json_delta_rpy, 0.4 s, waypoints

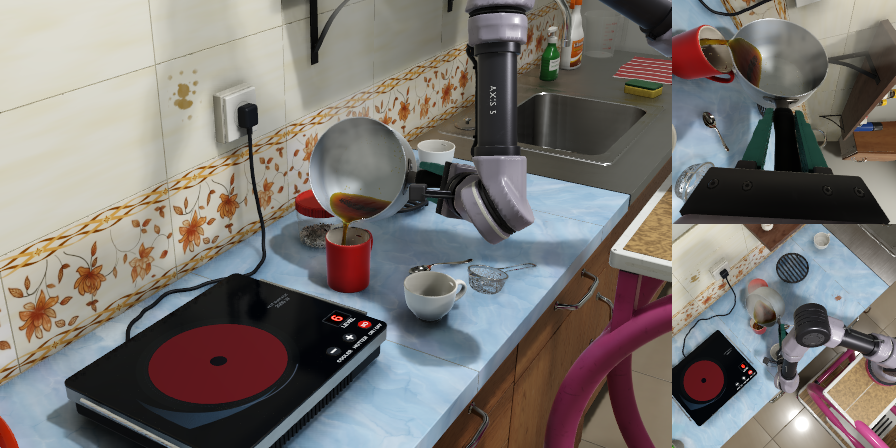R 657 127 216, 78 -60 -21, 0 -33 94, 30. Camera 66 1282 746, 50 -75 -43, -84 -55 -1

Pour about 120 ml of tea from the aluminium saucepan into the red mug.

{"arm": {"position": {"x": -0.3, "y": 2.5, "z": 0.8}, "rotation": {"roll": -2.1, "pitch": -1.5, "yaw": 0.0}, "grip": 0.00}}
